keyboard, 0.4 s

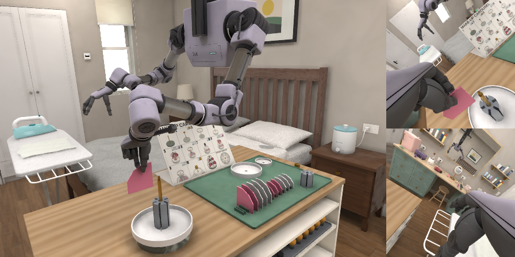R -483 258 1297, -14 98 -13, -82 -19 -54, 96, tips 15 -12 123, 26 105 124, 5 106 125, -16 106 122, -40 102 103. L -172 332 771, -4 100 7, 47 8 -88, 0, tips 15 -40 124, 21 -55 125, 5 -54 125, -12 -43 56, -28 -40 51. Base. Camera 603, -1 26 96, 100 4 0

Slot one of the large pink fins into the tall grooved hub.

L> a2 f38 w1 e2
